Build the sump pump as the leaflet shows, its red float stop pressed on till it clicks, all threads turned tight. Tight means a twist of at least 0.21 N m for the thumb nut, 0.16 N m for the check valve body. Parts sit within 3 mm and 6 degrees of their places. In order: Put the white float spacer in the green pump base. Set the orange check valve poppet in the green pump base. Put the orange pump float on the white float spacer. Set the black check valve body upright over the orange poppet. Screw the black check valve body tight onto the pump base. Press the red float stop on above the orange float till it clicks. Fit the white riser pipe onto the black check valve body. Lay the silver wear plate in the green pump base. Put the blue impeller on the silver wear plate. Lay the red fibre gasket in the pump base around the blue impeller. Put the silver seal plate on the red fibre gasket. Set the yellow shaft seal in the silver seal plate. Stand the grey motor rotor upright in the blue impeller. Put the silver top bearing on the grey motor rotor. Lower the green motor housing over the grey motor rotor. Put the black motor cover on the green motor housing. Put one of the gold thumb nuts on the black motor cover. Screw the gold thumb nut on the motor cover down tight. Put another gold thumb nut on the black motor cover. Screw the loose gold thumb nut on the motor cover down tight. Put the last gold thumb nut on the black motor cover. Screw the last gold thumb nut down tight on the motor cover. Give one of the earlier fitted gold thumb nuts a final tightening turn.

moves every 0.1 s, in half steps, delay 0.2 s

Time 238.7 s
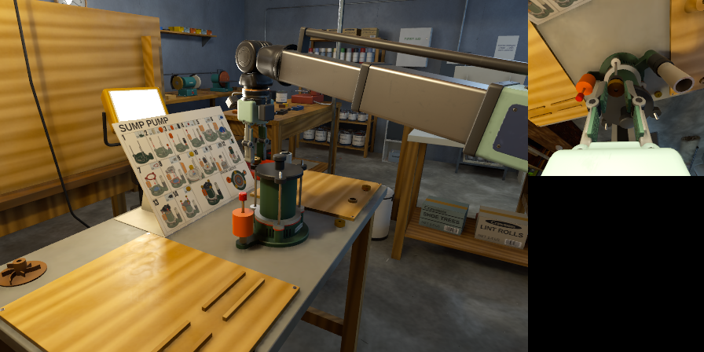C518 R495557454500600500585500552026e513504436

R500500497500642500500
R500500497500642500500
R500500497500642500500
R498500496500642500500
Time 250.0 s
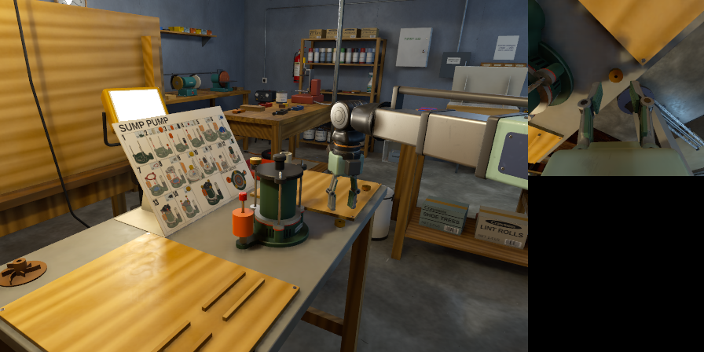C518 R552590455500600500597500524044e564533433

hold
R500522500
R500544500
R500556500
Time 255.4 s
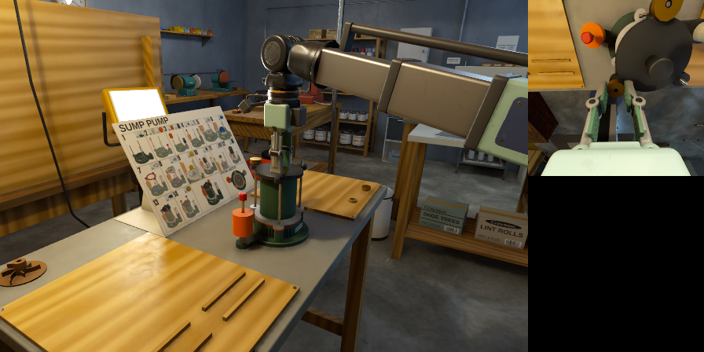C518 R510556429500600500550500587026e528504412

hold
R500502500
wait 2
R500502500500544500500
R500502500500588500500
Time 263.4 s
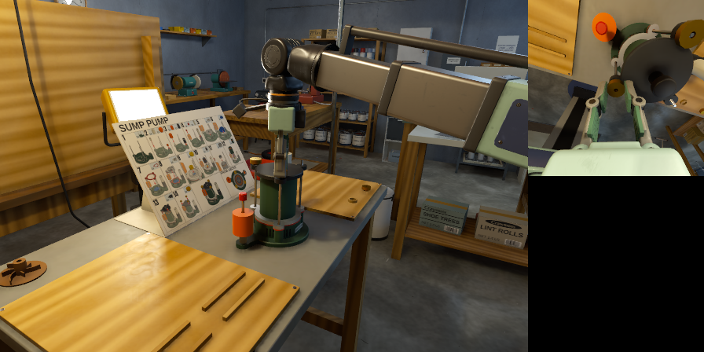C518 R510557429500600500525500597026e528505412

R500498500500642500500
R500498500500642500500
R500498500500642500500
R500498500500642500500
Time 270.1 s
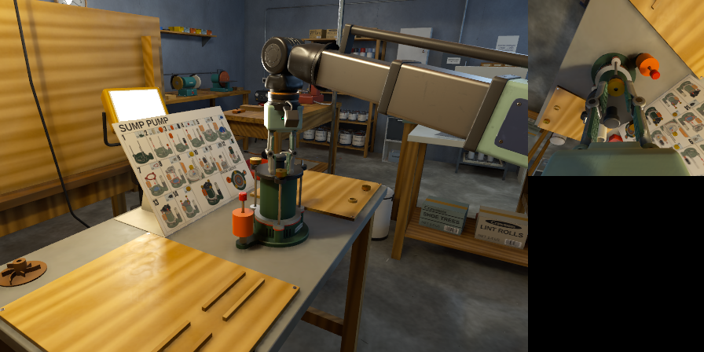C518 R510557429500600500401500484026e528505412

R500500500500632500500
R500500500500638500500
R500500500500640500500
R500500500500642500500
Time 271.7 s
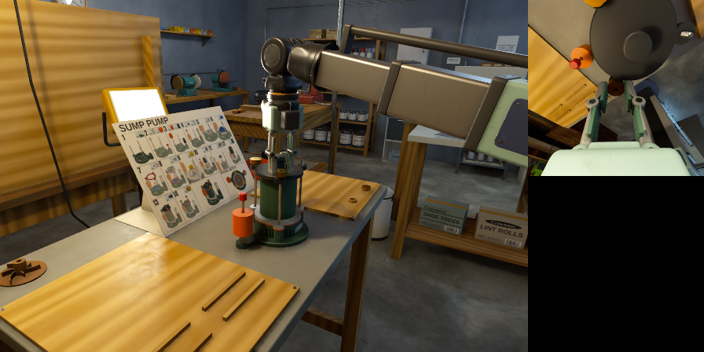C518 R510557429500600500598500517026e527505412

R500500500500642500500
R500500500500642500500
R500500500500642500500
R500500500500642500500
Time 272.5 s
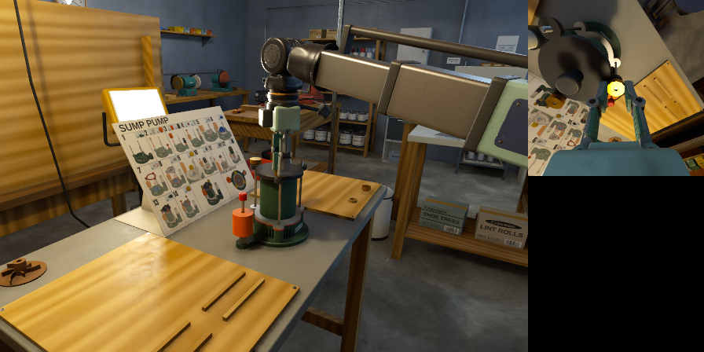C518 R510557429500600500518500402026e527505412

R500498500500574500500
hold
hold
hold
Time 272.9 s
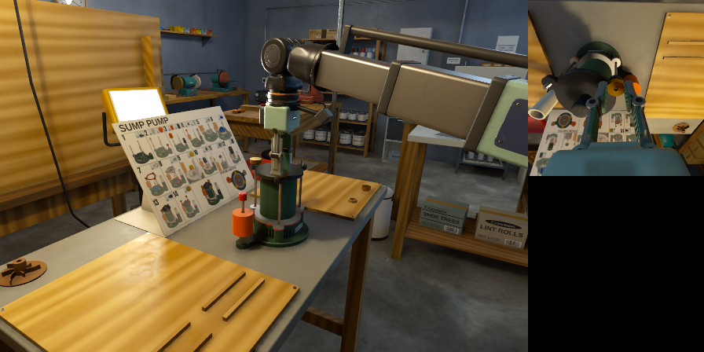C518 R510557429500600500450500413026e528505412

hold
R500498500500500500511
hold
hold
hold
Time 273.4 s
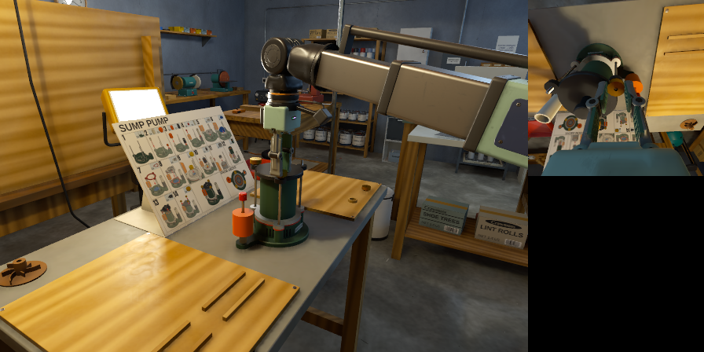C518 R510557429500600500447500415026e528505412

hold
hold
R500502500500492500500
R500502500500454500500
R500500500500408500500
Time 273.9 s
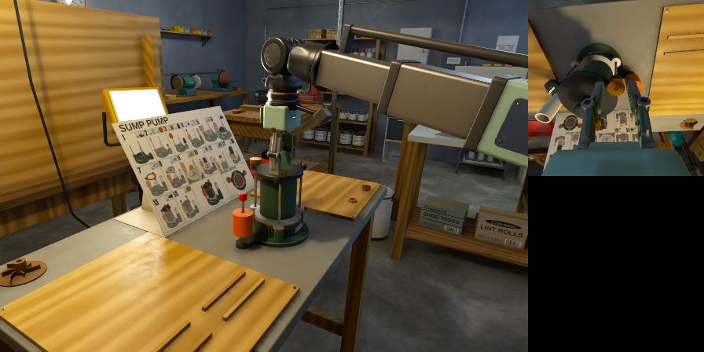C518 R510557429500600500447500415037e528505412

R500500500500376500500
R500500500500364500500
R500500500500360500500
R500500500500358500500
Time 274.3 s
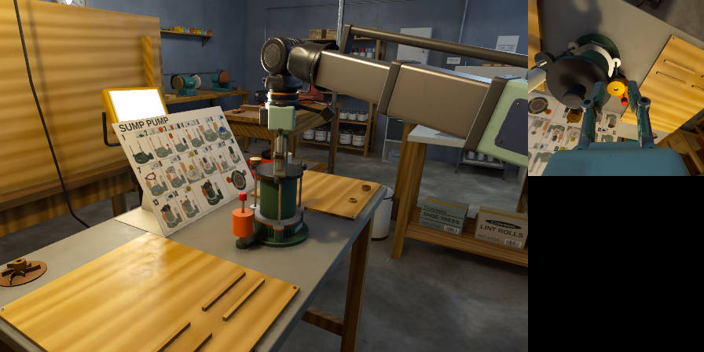C518 R510557429500600500506500400037e527505412

R500500500500358500500
R500500500500358500500
R500500500500358500500
R500500500500358500500
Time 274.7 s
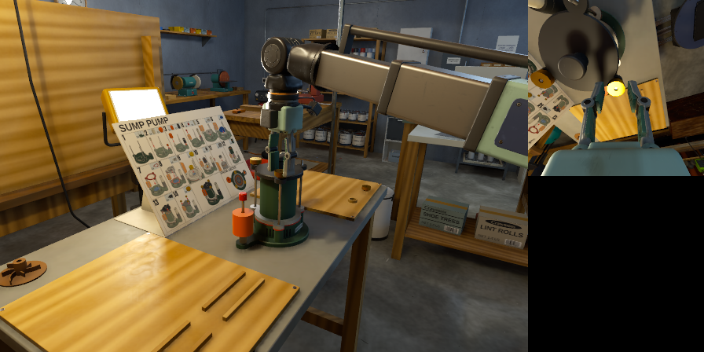C518 R510557429500600500571500430037e527505412

R500500500500358500500
R500500500500358500500
R500500500500358500500
R500500500500358500500
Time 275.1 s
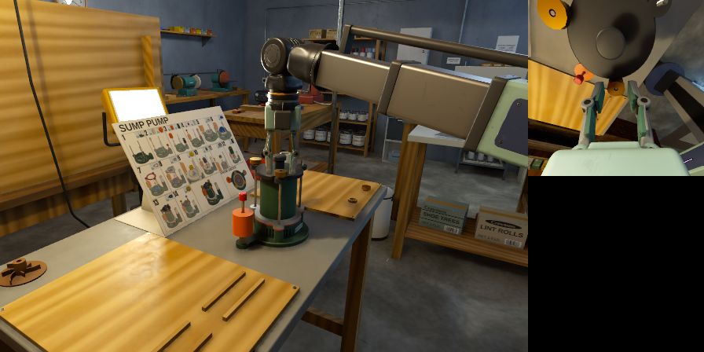C518 R510557429500600500599500516037e528505412

R500500500500358500500
R500500500500358500500
R500500500500358500500
R500500500500358500500
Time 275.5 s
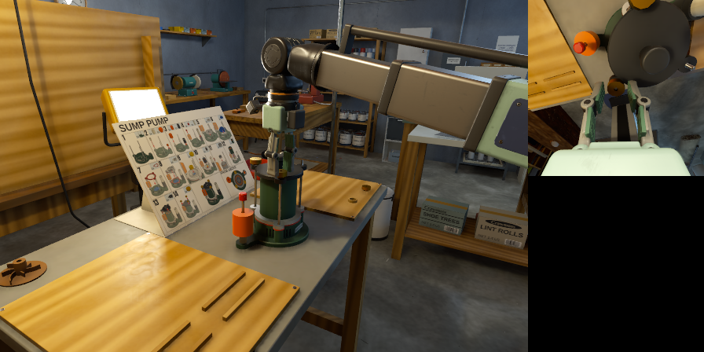C518 R510557429500600500554500584037e528505412

R500500500500358500500
R500500500500358500500
R500500500500358500500
R500500500500358500500
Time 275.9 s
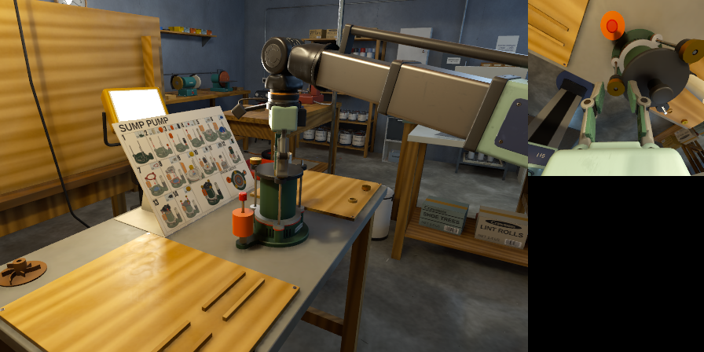C518 R510557429500600500474500597037e528505412

R500500500500358500500
R500500500500360500500
R500500500502360501500
R500500500502366501500
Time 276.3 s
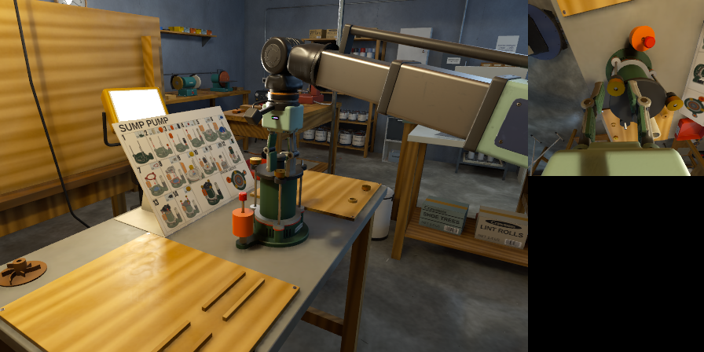C518 R510557429500600500411500545037e528505412

R500500500500404500500
R500500500500448500500
hold
R500500500500496500463
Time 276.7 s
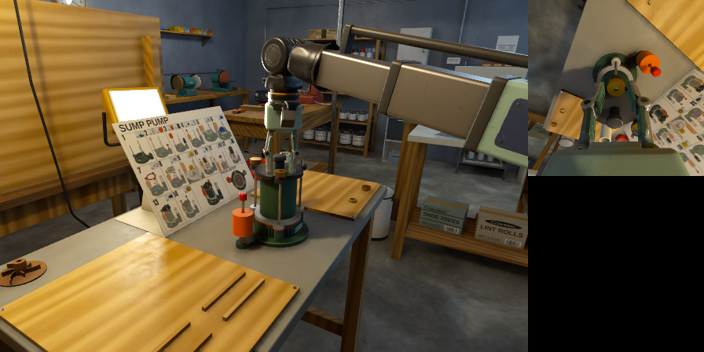C518 R510557429500600500401500486037e528505412

hold
hold
hold
R500500500500508500500
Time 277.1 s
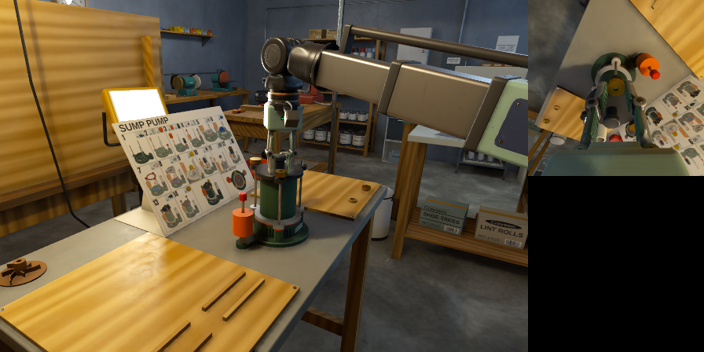C518 R510557429500600500401500484026e528505412

R500500500500546500500
R500500500500590500500
R500500500500624500500
R500500500500638500500
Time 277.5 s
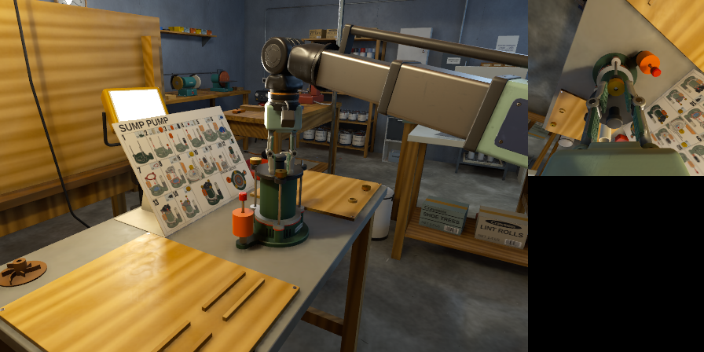C518 R510557429500600500400500506026e528505412

R500500500500640500500
R500500500500642500500
R500500500500642500500
R500500500500642500500
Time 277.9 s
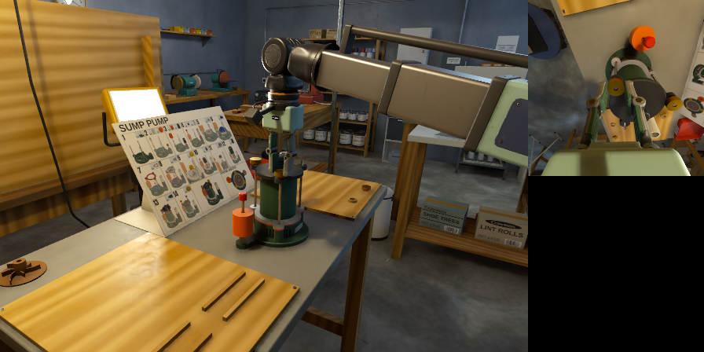C518 R510557429500600500436500577026e528505412

R500500500500642500500
R500500500500642500500
R500500500500642500500
R500500500500642500500
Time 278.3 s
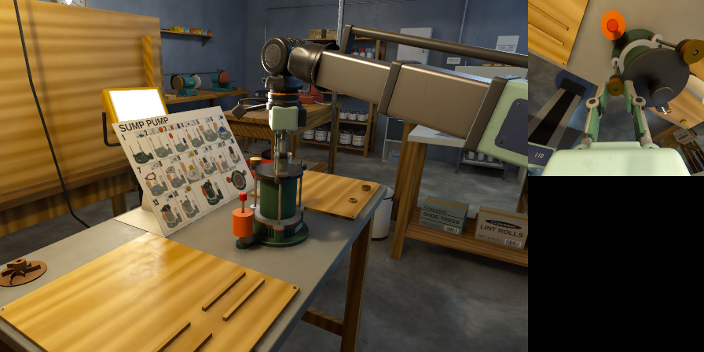C518 R510557429500600500504500600026e528505412

R500500500500642500500
R500500500500642500500
R500498500500642500500
R500498500500642500500
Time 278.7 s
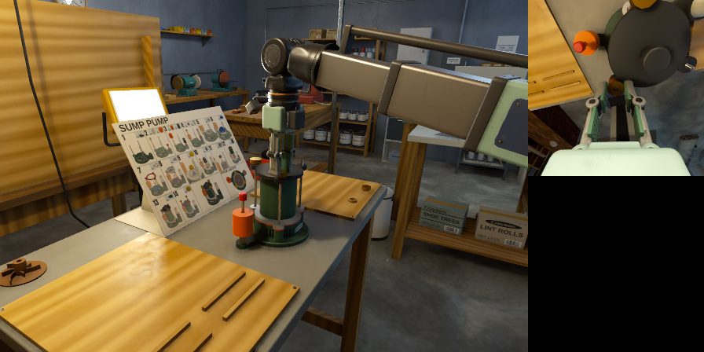C518 R510557429500600500577500564026e528505411

R500498500500642500500
R500498500500642500500
R500498500500642500500
R500498500500642500500
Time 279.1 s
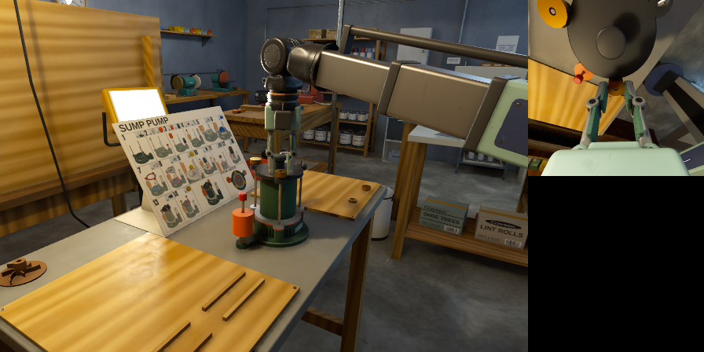C518 R510557429500600500597500476026e527505412

R500498500500642500500
R500498500500642500500
R500498500502642501500
R500498500502642501500
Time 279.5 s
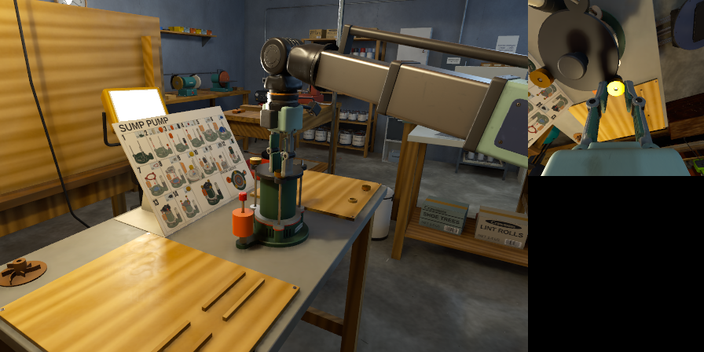C518 R510557429500600500547500412026e527505412

R500498500500642500500
R500498500500634500500
R500498500500596500500
R500498500500552500500
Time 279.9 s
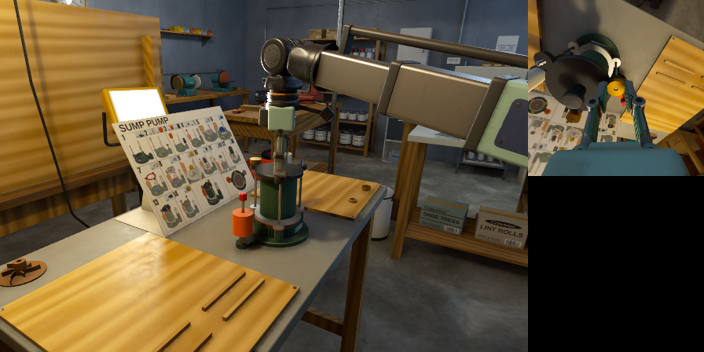C518 R510557429500600500476500403026e527505412

hold
hold
hold
hold
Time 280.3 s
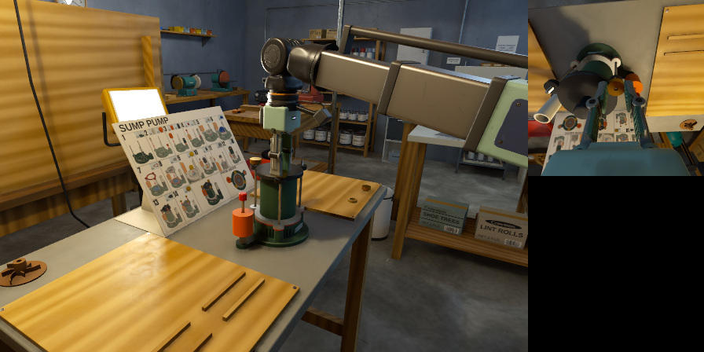C518 R510557429500600500447500415026e527505412

R500498500500500500511
hold
hold
hold
R501500498500474500500
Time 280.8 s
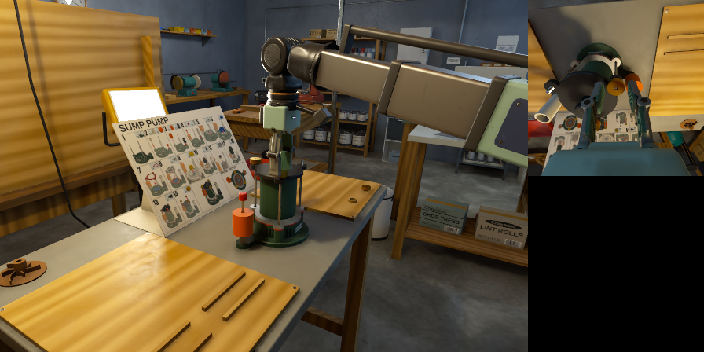C518 R510557429500600500447500415037e527505412

R501500498500430500500
R500500500500390500500
R500500500500368500500
R500500500500362500500
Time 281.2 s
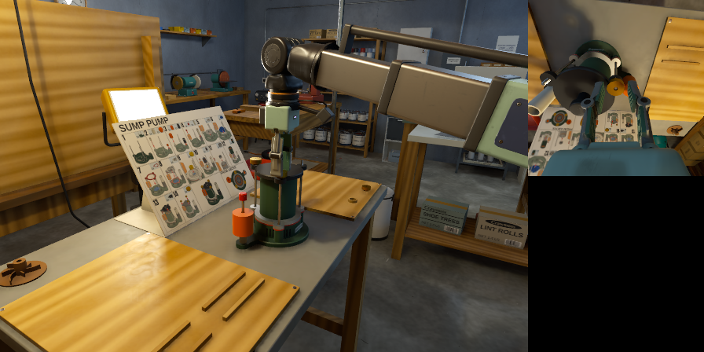C518 R510557429500600500476500403037e528505412

R500500500500360500500
R500500500500358500500
R500500500500358500500
R500500500500358500500
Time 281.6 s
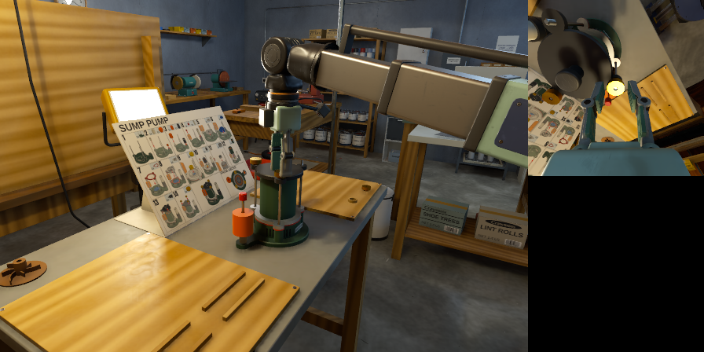C518 R510557429500600500546500411037e527505412

R500500500500358500500
R500500500500358500500
R500500500500358500500
R500500500500358500500
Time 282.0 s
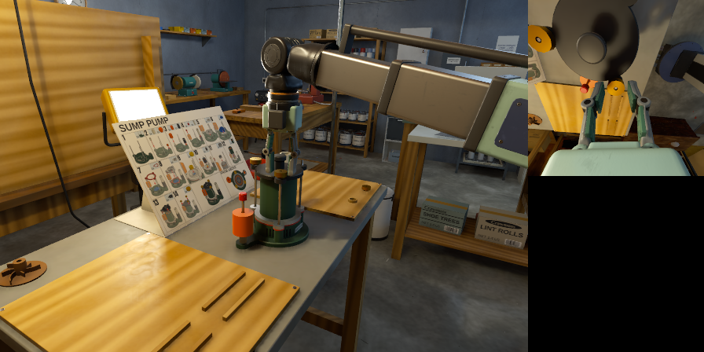C518 R510557429500600500597500475037e527505412

R500500500500358500500
R500500500500358500500
R500500500500358500500
R500500500500358500500
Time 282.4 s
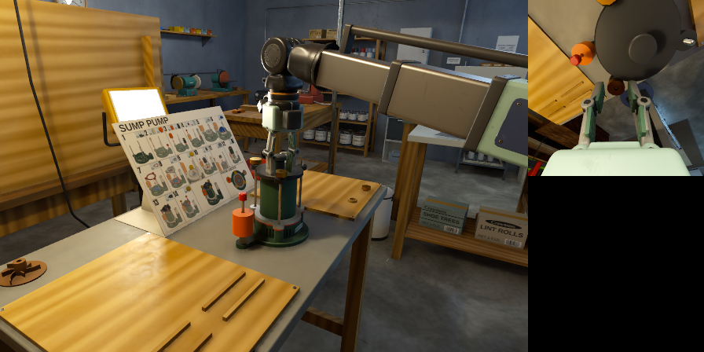C518 R510557429500600500584500555037e528505412

R500500500500358500500
R500500500500358500500
R500500500500358500500
R500500500500358500500
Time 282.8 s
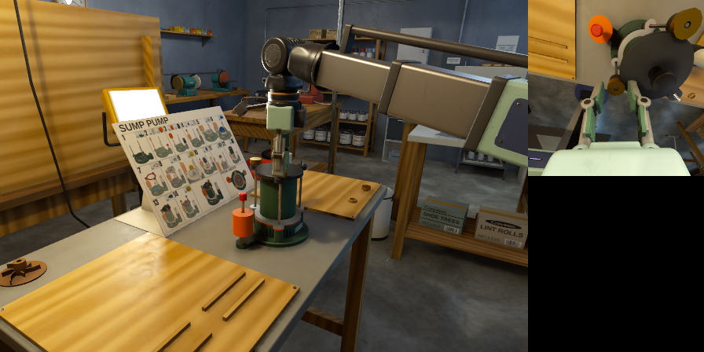C518 R510557429500600500515500599037e528505412

R500500500500358500500
R500500500500358500500
R500500500500358500500
R500500500500358500500
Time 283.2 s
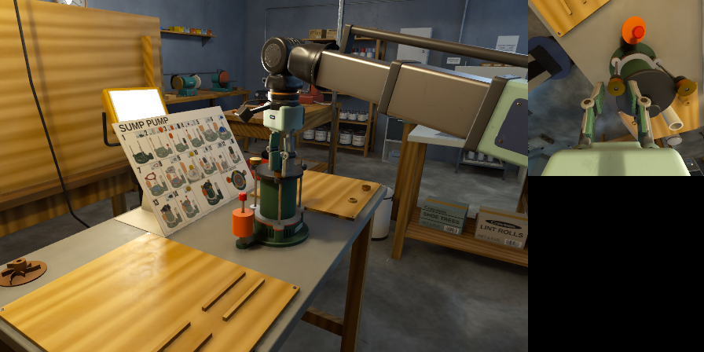C518 R510557429500600500437500578037e528505412

R500500500502360501500
R500500500502384501500
R500500500500428500500
hold
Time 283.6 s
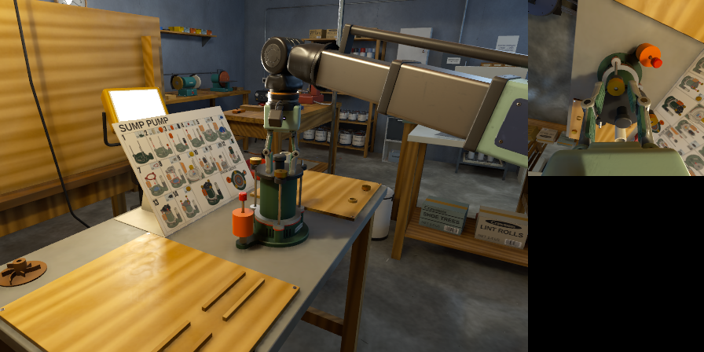C518 R510557429500600500400500498037e528505412

R500500500500490500500
R500500500500498500463
hold
hold
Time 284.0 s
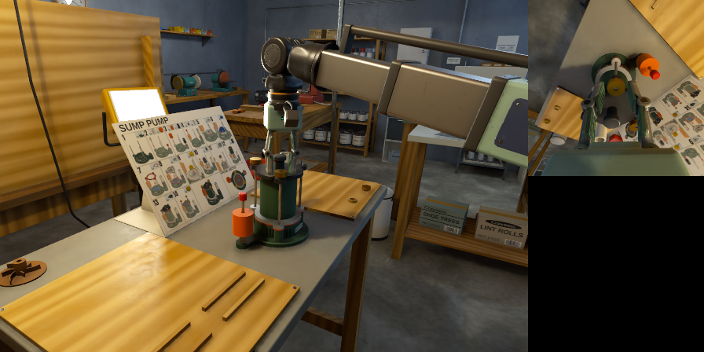C518 R510557429500600500401500484037e528505412

hold
hold
hold
R500500500500526500500
R500500500500570500500
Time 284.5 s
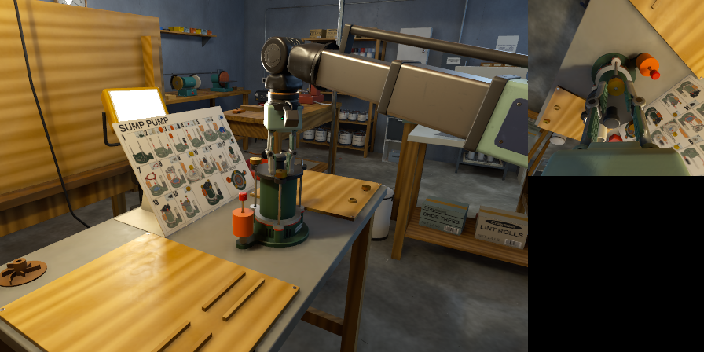C518 R510557429500600500401500484026e528505412

R500500500500610500500
R500500500500632500500
R500500500500638500500
R500500500500640500500
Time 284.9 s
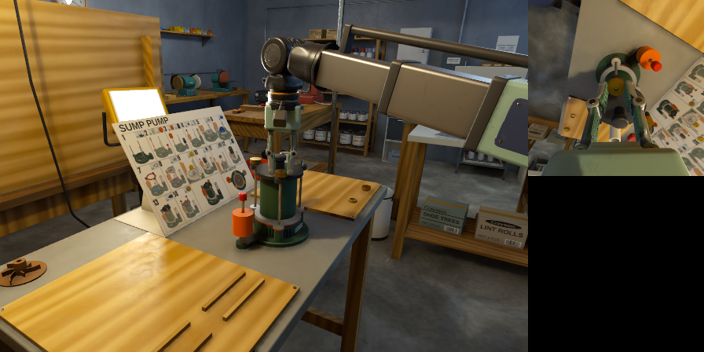C518 R510557429500600500403500526026e528505412

R500500500500642500500
R500500500500642500500
R500500500500642500500
R500500500500642500500
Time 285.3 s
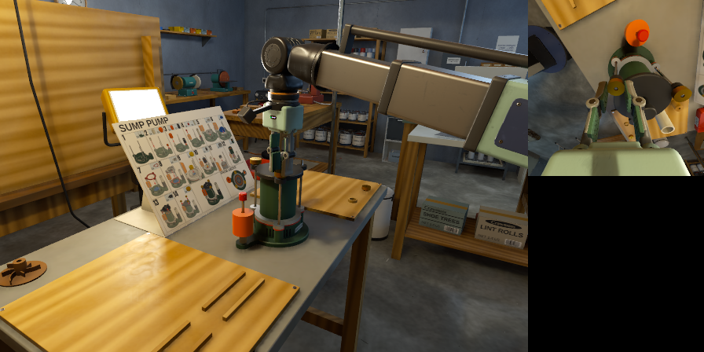C518 R510557429500600500454500589026e528505412

R500500500500642500500
R500500500500642500500
R500500500500642500500
R500500500500642500500
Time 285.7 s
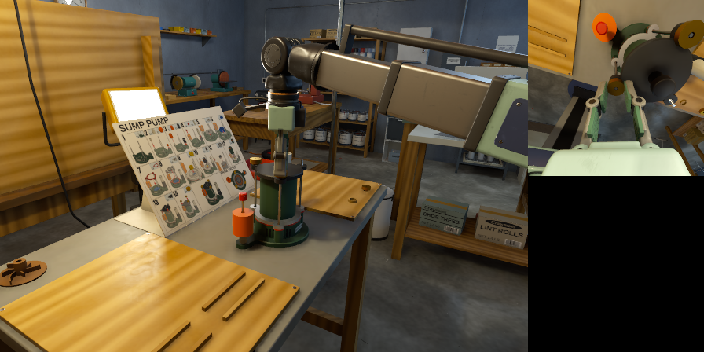C518 R510557429500600500534500594026e528505412

R500500500500642500500
R500500500500642500500
R500500500500642500500
R500500500500642500500
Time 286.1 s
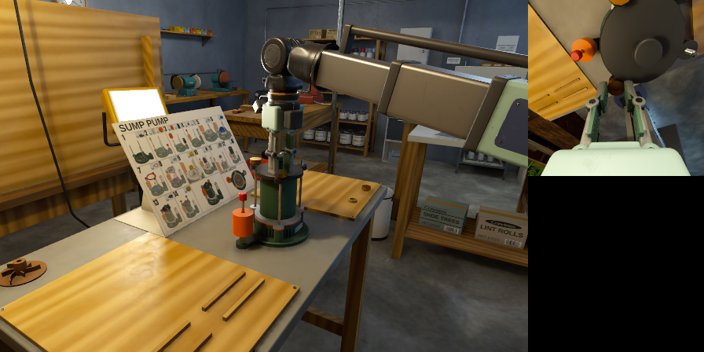C518 R510557429500600500588500547026e528505412

R500500500500642500500
R500500500500642500500
R500500500500642500500
R500500500500642500500
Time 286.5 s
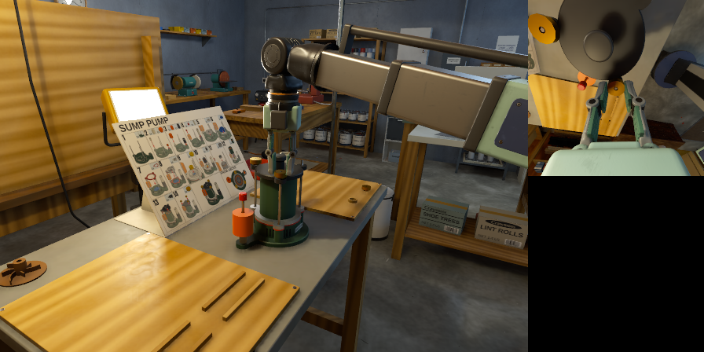C518 R510557429500600500590500456026e527505412

R500500500500642500500
R500500500500642500500
R500500500500642500500
R500500500500642500500
